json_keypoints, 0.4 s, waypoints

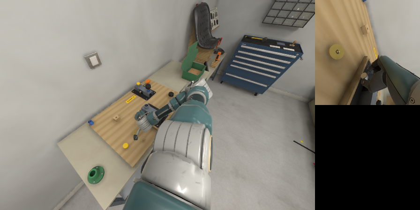R 336 -450 80, -14 -55 -82, 97 -24 0, 7, tips 18 31 124, 16 61 125, 7 45 63, -10 43 56, -22 42 51. Base. Head -68 49. Camera 81 -76 749, 24 -61 -75, -93 -37 0
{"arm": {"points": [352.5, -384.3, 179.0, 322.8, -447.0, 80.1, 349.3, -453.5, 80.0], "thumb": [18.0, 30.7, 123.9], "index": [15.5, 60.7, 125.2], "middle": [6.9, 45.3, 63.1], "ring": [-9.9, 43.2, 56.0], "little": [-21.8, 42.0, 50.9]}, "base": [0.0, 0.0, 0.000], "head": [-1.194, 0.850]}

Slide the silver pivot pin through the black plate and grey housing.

{"arm": {"points": [345.1, -412.4, 177.9, 318.2, -476.6, 79.6, 337.6, -481.5, 79.5], "thumb": [20.0, 65.5, 107.2], "index": [23.1, 25.9, 106.4], "middle": [6.9, 45.3, 62.3], "ring": [-10.0, 43.4, 56.4], "little": [-21.2, 41.1, 51.5]}, "base": [-0.1, -0.1, -0.001]}
